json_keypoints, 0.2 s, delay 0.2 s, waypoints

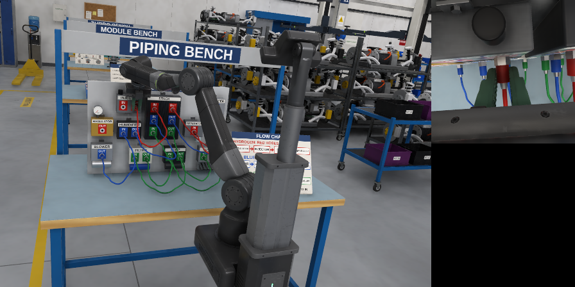R 703 280 356, 39 -1 -92, -2 -100 0, 15. Base. Camera -1025 575 753, 88 -36 -30, -35 -93 11
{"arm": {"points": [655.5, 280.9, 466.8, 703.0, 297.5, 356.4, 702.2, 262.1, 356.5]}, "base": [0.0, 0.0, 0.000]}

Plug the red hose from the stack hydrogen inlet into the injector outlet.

{"arm": {"points": [655.8, 281.1, 466.3, 704.9, 305.1, 356.6, 703.7, 254.7, 356.6]}, "base": [-0.1, 0.6, 0.000]}
